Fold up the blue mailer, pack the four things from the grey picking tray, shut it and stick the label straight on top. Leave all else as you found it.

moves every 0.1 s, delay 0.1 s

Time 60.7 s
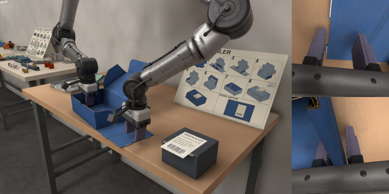C520 R432599499492599511440486579019e392528558 L490599423495600508440491579044e554501404

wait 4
L502500499
hold
hold
hold
L500505499
L498509500
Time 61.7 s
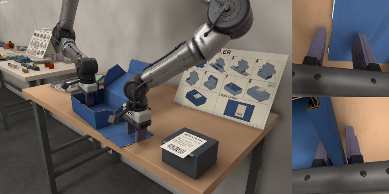C520 R432599499492599511440486579019e392528558 L491600423495600507440491579044e554501404

L495507505500500501500
L493502509
L494501508500500500500
L497500505
L497495505500500500500
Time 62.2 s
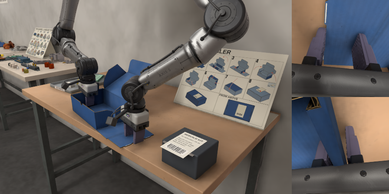C520 R432599499492599511440486579019e392527558 L489602424496600506440493579045e552504405

L496488506500500500500
L495482508
L493480510
L494486509
hold
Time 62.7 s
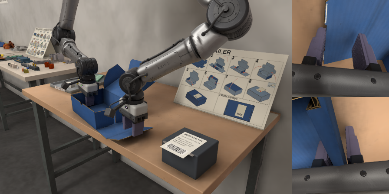C520 R432599499492599511440487579019e392527558 L488595425497600504439495579045e553502404

hold
hold
L493494510
L490487514
L488485518
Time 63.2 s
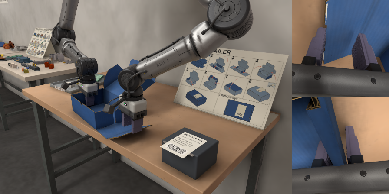C520 R432599499492599511440487579019e392527558 L487592426497600504439495579045e554501404

L489489516502500502485
L500497501505501504500
L514506482508501506476
L525512468506500505500
L528515463502500502483e512481493
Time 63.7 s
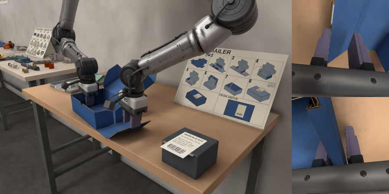C520 R432599499492599511440486579019e392528558 L489589425492599510440487579026e555497401

L523526470
L515534482501500501500
L502522498507500505500
L494502510512500509507
L491488513515500511500
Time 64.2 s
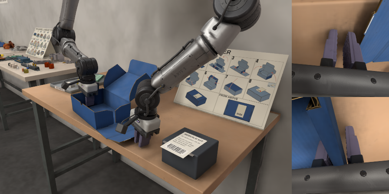C520 R432599499492599511440486579019e392528558 L495601416487598518441478578014e556495400

L491484514515500511516
L484481522514500511500
L477483533511500509507
L480492529
L486500522499501498511
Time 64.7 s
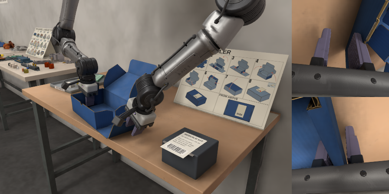C520 R433599499492599511440486579019e392527558 L488592425470588538447452570031e557492397

L487494520493501493500
L491481515487500490516
L492474513484500488500
L490475515483500488519
L485477520483500488500
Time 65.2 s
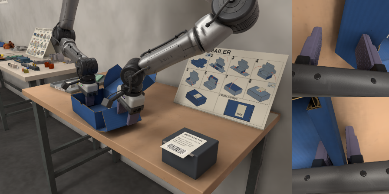C520 R433599499492599511440486579019e392527558 L482585434484596522442473577061e556497401

L481480525484500489507
L476489531488500491500e471540525
L474500535491499494491
L477512531492499494500
L483520522491500493478
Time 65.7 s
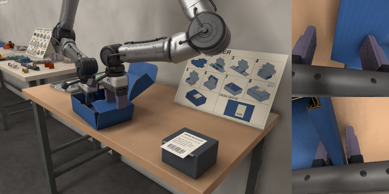C520 R433599499492599511440486579019e392528558 L470580449500600500440499580072e544513411

L491526511489500492500
L498528503487500491472
L504526496490500493500
L506520493495500497500
L505514496499500499500
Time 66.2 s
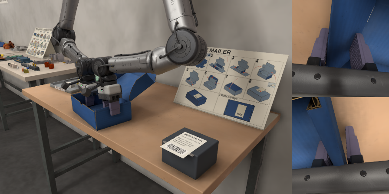C520 R432599499492599511440486579019e392528557 L467591453512598483441521578037e531524422

hold
L503504498500500499497
hold
hold
hold
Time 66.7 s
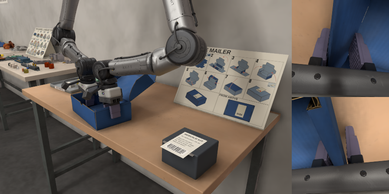C520 R433599499492599511440486579019e392528558 L468594452513598483441522578034e530524422

hold
L504505496503500502484
L506508494507500505490
L504509497509500506490
L502507500507500505491
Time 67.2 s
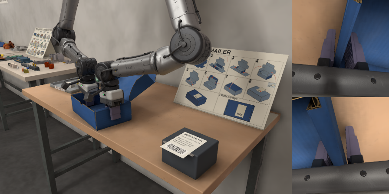C520 R433599499492599511440486579019e392528558 L469595451508599490440513579018e533523420

L503505499504500503500
hold
L502501498
hold
L502501498499500499497
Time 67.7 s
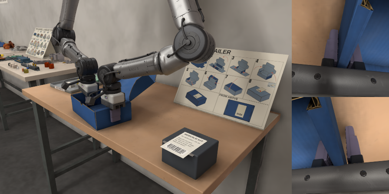C520 R433599499492599511440486579019e392528557 L469597451503600496439505579012e536521418

hold
hold
R501500499500500500500 L501500499500500500500
hold
L501500500499500499496
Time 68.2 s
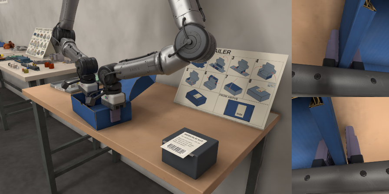C520 R433598498492599511440486579019e392528557 L469597451501600498439503579010e536521418

L500500500498500499495
hold
R500504502 L500502500497500498500
R499508503 L500503500495500496500
R499511504 L500503500494500495500
hold
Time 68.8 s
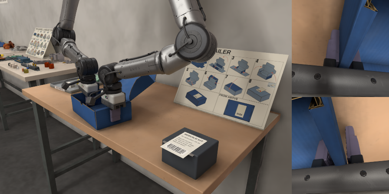C520 R433599498492599511440486579019e392528557 L469596451501600498439503580008e536520418

hold
L501506500493500495509
L501509499492500494500
L502511499490500492500
L502511499488500491500
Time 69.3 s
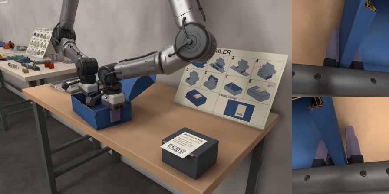C520 R433599498492599510440487579019e392528558 L469597451502600498440503580009e536521418

L502514499489500491509
L501516500493500494509
L501518500494500495509
L501518501495500496509
L501516501497500497509
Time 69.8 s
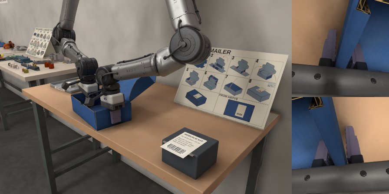C520 R433599498492599510440487579019e392528558 L469599450509599488440515579017e532523420

hold
hold
hold
L499500502500500500500
hold
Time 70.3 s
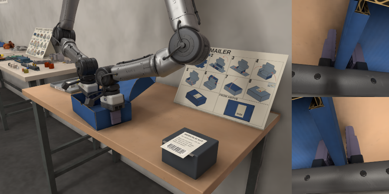C520 R433599498492599510440487579019e392528558 L469599450510599487440516579017e532523421

hold
hold
L500500501500500500500
hold
hold
hold
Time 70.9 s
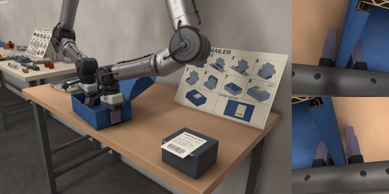C520 R433599498492599511440487579019e392528558 L469598450509599488440514579016e533523420

hold
L500501501500500500510
L500501501500500500506
hold
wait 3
R500506503500500499513 L501498501499500499512
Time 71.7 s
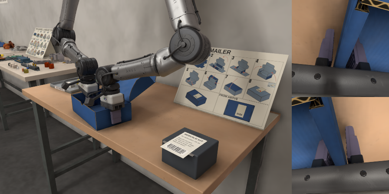C520 R433599498492599511440487579019e392528557 L469598450508599488440514579022e533523420

R501497501498500498500 L501492502502500501500
R502483500496500497522 L500480503505500503522
R502467497494500496500 L500464501506500504500
R501458496494500496531 L502456497506500505525
R500455498495500496500 L507459490507500506500
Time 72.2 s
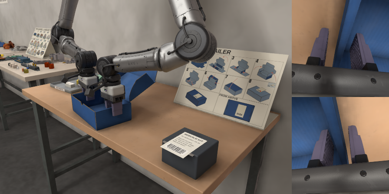C520 R433589498497600505440494580032e389526560 L469587451504600495440507580042e536520417

R496461508496498497518 L517471481509500506516
R486475524498494498500 L525486471511500507500
R478489539500491500505 L530495465511500508509
R475496546500489500500 L532498463511500509500
R479500549500489500505 L533498463511500509509
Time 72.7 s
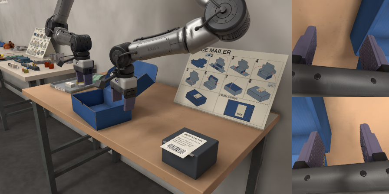C520 R427575509500600500432500574059e379518571 L480576438491599512440485579071e552502403

R483501551500489500500 L533498463511500508500
R490502553500488500504 L525497471509500506500
R493503553500488500500 L511499485
R495504554501488500503 L502501497501500501500
R497503555501489500500
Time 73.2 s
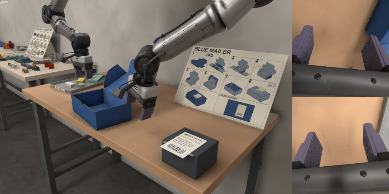C520 R420576536500600500418500558071e370500590 L492575424481595526443468576080e563481394

R499504554500489500504
R499504553500489500500 L500500500
R498504553500489500500
R498503553500489500500
R499503554500489500500
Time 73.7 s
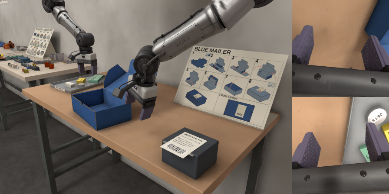C520 R419578561500600500409500542075e368484603 L492575424481595526443468576080e563481394

R499504554500489500500
R498504553500489500500
R498503553500488500500
R498503553501488500500
R499504554501489500500
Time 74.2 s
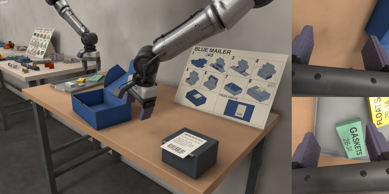C520 R418580593500600500402500519075e368472610 L492575424481595526443468576080e563481394

R499503541500492500500
R499501521500496500500
hold
R500501499
hold
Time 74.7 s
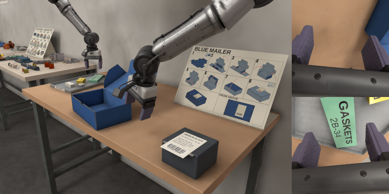C520 R418580606500600500400500510075e369469612 L492575424481595525443468576080e563481394

hold
hold
L499500500
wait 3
R501515509500500500497
R502530518
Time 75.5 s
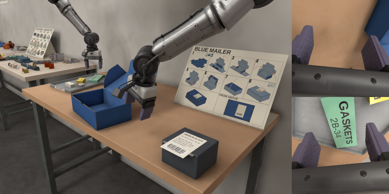C520 R418581606500600500401500510075e369469612 L492575425481595526443468576080e563481394

R503536519
R502532514500499500500
R500528507
R500523503500500500497
R500514500
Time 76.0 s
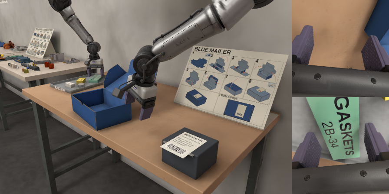C520 R418597614500600500400500509072e375481611 L492575425481595526443468576080e563481394

R500505500500500500497
hold
R500500500500500500497
hold
R500500500500500500497
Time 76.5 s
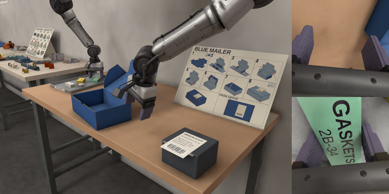C520 R418600614500600500400500509063e376484611 L492575425481595526443468576080e563481394

hold
R500500500500500500497
hold
hold
hold
R500481500
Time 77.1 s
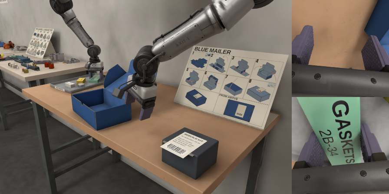C520 R418600614500600500400500509058e376484611 L492575425481595526443468576080e563481394

R500463498
R499459491501504500500
R499469480500509500500
R501481467500514500500
R501489460500518500500
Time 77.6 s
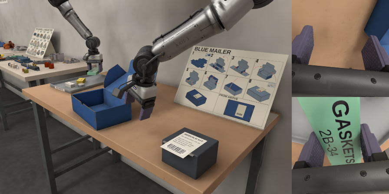C520 R418586610500600500401500515058e371473613 L492575425481595526443468576080e563481394

R500494456500520500500
R500495456500520500500
R500496456499519500500
R500495456499519500500
R500495456500519500500
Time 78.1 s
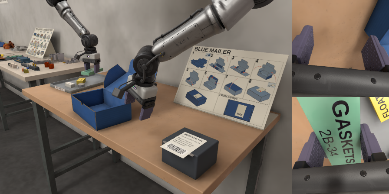C520 R419582590500600500411500545058e369474610 L492575425481595526443468576080e563481394

R500495456500520500500
R500495456500520500500
R500495456500519500500
R501495456500519500500
R500496456499519500500
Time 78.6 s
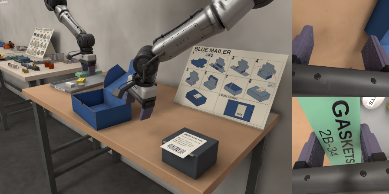C520 R419579564500600500435500576058e370482606 L492575425481595526443468576080e563481394

R500495456499519500500
R500495456500519500500
R501495456500520500500e504527480
R501496456500520500500
R502496457500519500500
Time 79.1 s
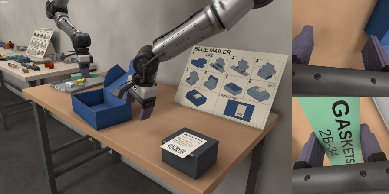C520 R419577541500600500466500594058e372495598 L492575425481595526443468576080e563481394

R505496458500519500500
R509497459500519500500
R512497459500519500500
R515498460500519500500
R518499461500520501500
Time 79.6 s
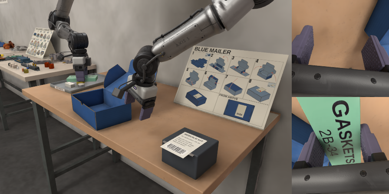C520 R423575519500600500500500600058e379511586 L492575424481595525443468576080e563481394

R522499463500520501500
R524499464500519500500
R525500464499519500500
R525500464499520500500
R526500464500520500500
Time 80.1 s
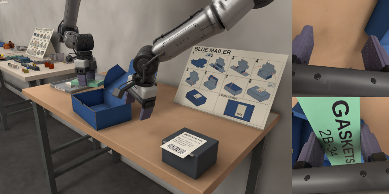C520 R434574499500600500536500593058e395526571 L492575424481595525443468576080e563481394

R525500463500519500500
R525500463500519500500
R525500464500519500500
R524502466500519500500
R522506469499518500500
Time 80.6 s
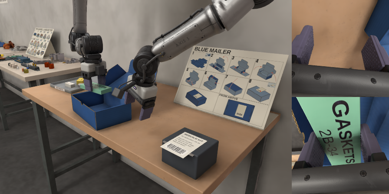C520 R448574480500600500566500575058e415534555 L492575425481595525443468576080e563481394

R515521477499513500500
R509536487500506500500
R503546495
R500547499
R499539501
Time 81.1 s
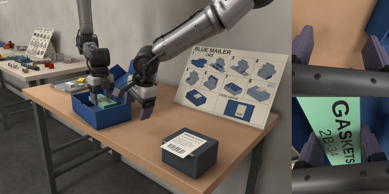C520 R455588469500600501579500561058e426535546 L492575424481595525443468576080e563481394

R499527501499500500512
R500514500
R500505500
hold
hold
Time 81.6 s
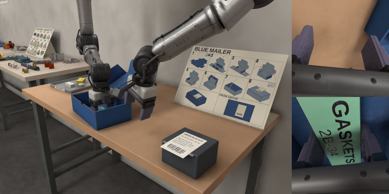C520 R455600469500600500579500561058e427535544 L492575425481595526443468576080e563481394

hold
hold
hold
R500476500
R500453500
R498444503
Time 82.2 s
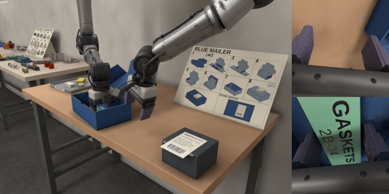C520 R455597470500600500579500561070e426535545 L492575424481595526443468576080e563481394

R495448508501498500500
R490464515501491500500
R485482521500484500497
R482494527500481500500
R480498529500480500500
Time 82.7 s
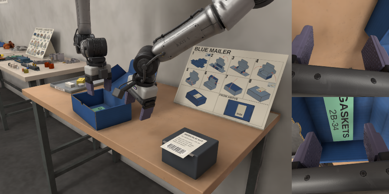C520 R451576475500600500572500570070e420535551 L492575424481595526443468576080e563481394

R479500530501480500500
R479500530501480500500
R480499530500480500500
R480499530500480500500
R480500530500481500500
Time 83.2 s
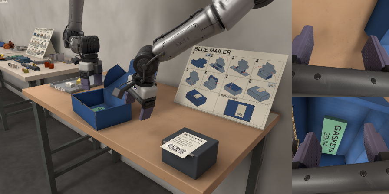C520 R440575491500600500542500591070e402530563 L492575424481595526443468576080e563481394

R479500530500481500494
R479500530500480500500
R479500531501480500500
R481500531501480500500
R482500531500480500497
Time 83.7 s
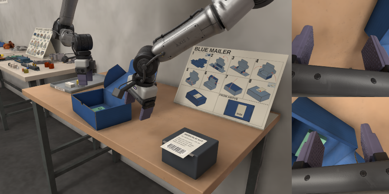C520 R429575507500600500507500600061e385520575 L492575425481595526443468576080e563481394

R483501531500481500500
R483502532500481500500
R484501532500480500500
R486501533500480500500
R487502534500481500500
